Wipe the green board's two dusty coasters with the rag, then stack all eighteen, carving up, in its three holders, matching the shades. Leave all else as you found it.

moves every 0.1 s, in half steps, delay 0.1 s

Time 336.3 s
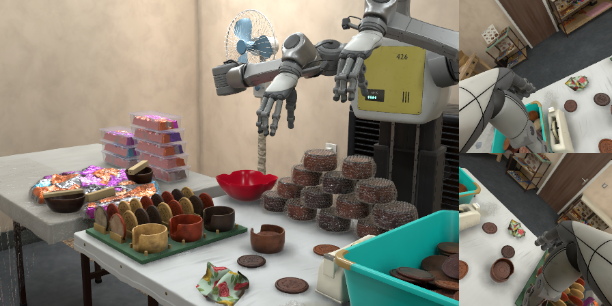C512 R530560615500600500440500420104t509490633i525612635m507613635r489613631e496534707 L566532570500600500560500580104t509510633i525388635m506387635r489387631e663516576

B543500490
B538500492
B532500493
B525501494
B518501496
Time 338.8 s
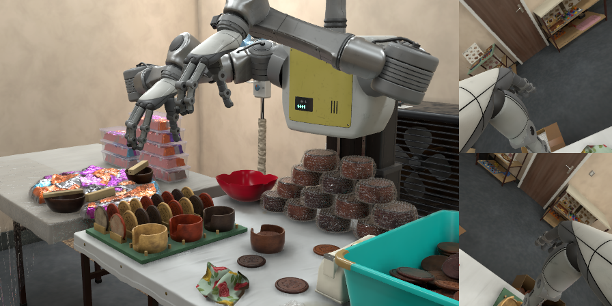C512 R456560573500600500430500429104t509490633i525612635m507613635r489613631e434534668 L485533524500600500570500571104t509510633i525388635m506387635r489387631e583516517

hold
hold
hold
hold
hold
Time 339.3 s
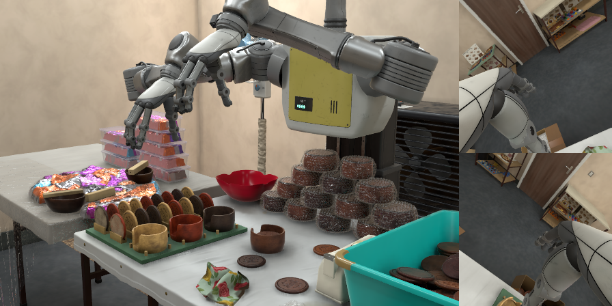C512 R456560573500600500430500429104t509490633i525612635m507613635r489613631e434534668 L486532524500600500570500571104t509510633i525388635m506387635r489387631e582516517

hold
hold
R518518494t500501500i500499500m500499500r500499500 L524498480
R534542481t501504501i500495501m500495500r500495500 L545498453
R547560471t501508500i500492500m500492500r500492500 L563500433
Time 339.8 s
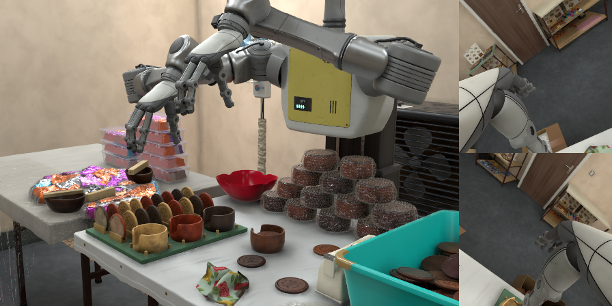C512 R459565571500600500430500429103t509492633i525610635m506611635r489611631e435537665 L490532519500600500570500572104t509510633i525388635m507387635r489387631e588517515

R555570465500498500500t502510500i500491500m500490500r500490500 L573500421
R557574465t502510500i500491500m500489500r500490500 L576498419
R557576467t500510501i500495501m500496500r500494500 L577496421
R559578467t500501500i500499500r500499500e533546457 L575496421
R557578467t500501500i500498500m500498500r500499500 L574498419e570492501
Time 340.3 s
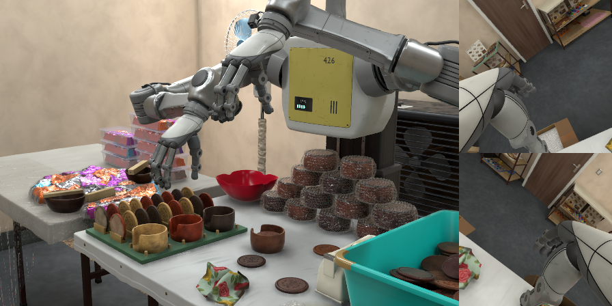C512 R474585561500600501431501428077t511506634i525599636m506600635r489599631e443550653 L509532497500600500570500571104t509510633i525388635m506387635r489387631e610518513

R555576465498498500500t500511500i500495500m500495500 L573500421
R553576461t500500499i500501500m500499500 L569498427
R551574459t500502500i500499500m500499500r500499500 L555498441
R547572459t499494500i500501500m500501500 L541498457
R537562461 L522496480
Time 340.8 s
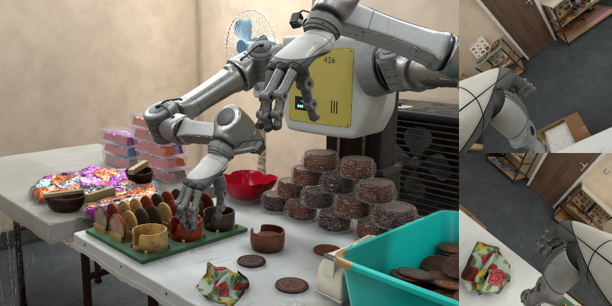C512 R488606550500600501431501427073t512507634i525597636m506597635r489598631e455562643 L526533478500600500570500571104t509510633i525388635m506387635r489387631e624516514

R529548469e533518469
R516526486
R504506498
R500498502
hold
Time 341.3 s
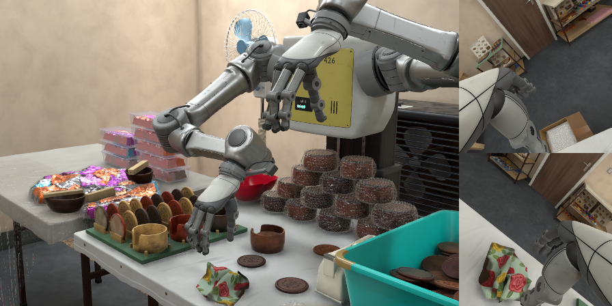C512 R492613546500600500431500427076t511505634i525597636m506597635r489598631e460565639 L526532478500600500570500571104t509510633i525388635m506387635r489387631e625516514

hold
hold
L500496504
R498496504 L500496506
hold
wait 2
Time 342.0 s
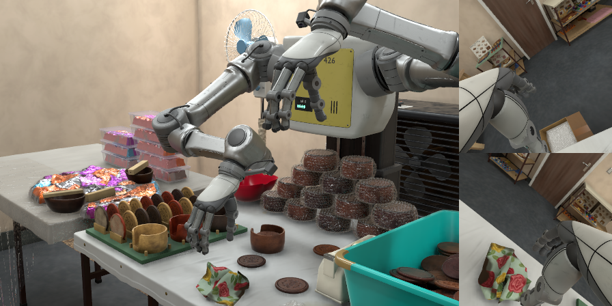C512 R492613546500600500431500427076t511505634i525597636m506597635r489598631e460565639 L527532478500600500570500571104t509510633i525388635m506387635r489387631e625516514

R510522492
R518548482
R518562482
R514562488i500501500m500498500r500498500
R506556496t501503500i500498500m500495500r500495500e520520496
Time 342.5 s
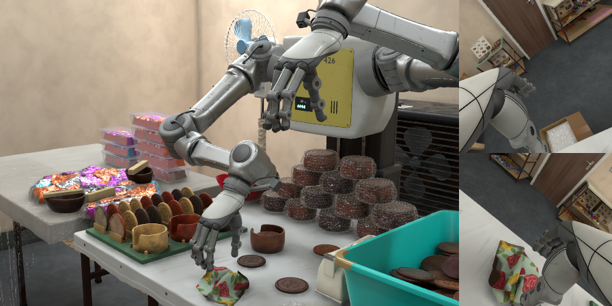C512 R495625542500600501431500427076t511505634i525597636m506597635r489597631e466570637 L527532478500600500570500571104t509510633i525388635m506387635r489387631e625516514

R502546502r500495500
R500526504m500495500r500495500
R500508502t501503500i500497500m500495500r500495500
Rt501503500m500495500r500495500
Rt501503500m500495500r500495500
